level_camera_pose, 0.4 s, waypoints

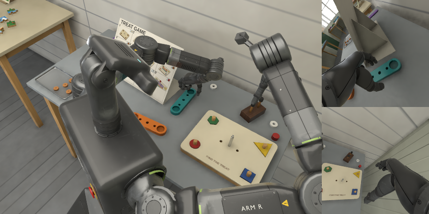R 323 551 530, 0 100 0, 85 0 52, 96, tips 15 -12 123, 21 106 124, 4 106 125, -13 107 122, -28 104 102. L 154 922 902, 0 100 0, 82 0 -57, 67, tips 15 -6 125, 24 -87 126, 6 -88 126, -10 -40 66, -21 -39 60. Base. Camera 1010, 1 76 65, 100 -1 0
R581638383500600500585500552096t500500500i500500500m500500500r500500500l500500500 L539731476500600500582500443067t500500500i500500500m500500500r500500500l500500500 B500500500

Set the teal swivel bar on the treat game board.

L531745475500600500582500443067i500501500
